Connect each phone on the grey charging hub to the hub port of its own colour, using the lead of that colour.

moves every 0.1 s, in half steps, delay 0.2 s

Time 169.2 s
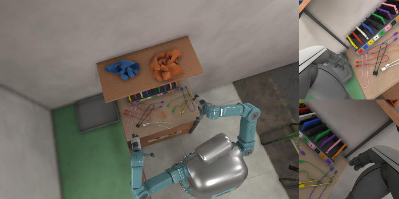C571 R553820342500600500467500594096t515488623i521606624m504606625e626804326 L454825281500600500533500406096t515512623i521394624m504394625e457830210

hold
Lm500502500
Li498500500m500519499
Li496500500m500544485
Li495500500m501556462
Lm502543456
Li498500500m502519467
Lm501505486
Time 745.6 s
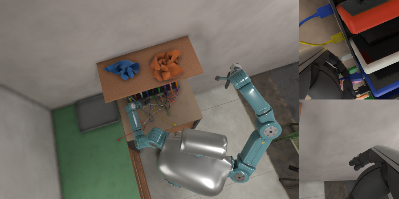C571 R587751362500600500538500592096t515488623i521606624m504606625e618741292 L468892387579504562497400509000t516456603i519445608m507455562e454862290

L498492504476500497500t503493497i502510494
L498492504476500497500t503492496i502511493
L497492507476500497500
L496490508476500497500
L496490508484500498500
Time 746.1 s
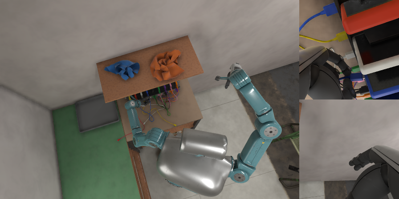C571 R587751362500600500538500592096t515488623i521606624m504606625e618741292 L468891386579512560495404526000t516455603i521445608m507455562e451861293

L495494511
L496496512
L496496512500500500500
hold
hold
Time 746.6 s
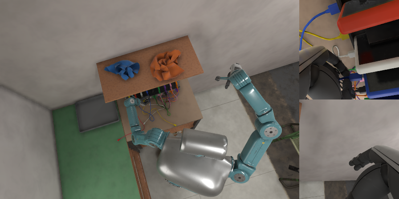C571 R587751361500600500538500592096t515488623i521606624m504606625e618741292 L468890387579517559494407535000t515454603i520445608m507455562e449859297

L494496513
L492496517
L492494520
L490494524
L489494527i502512493
L489494527
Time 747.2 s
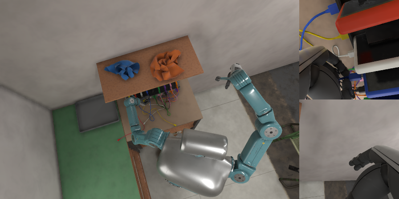C571 R587751361500600500538500592096t515488623i521606624m504606625e618741292 L468889387579517559494407536000t515454603i519445608m507455562e449859298

L490494524t504492496
L488494522
L488496522
Lt505491495i503512493
hold
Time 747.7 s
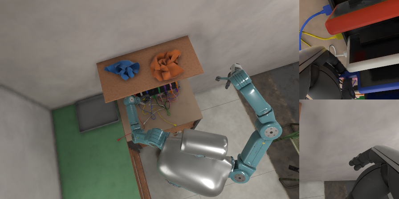C571 R587751362500600500538500592096t515488623i521606624m504606625e618741292 L467889390579517559493407536000t515455605i519446608m507455563e448858301

hold
Lt504490494
L494498506
L497498499504500502500
L500500493509502503500
L503506486517502503500
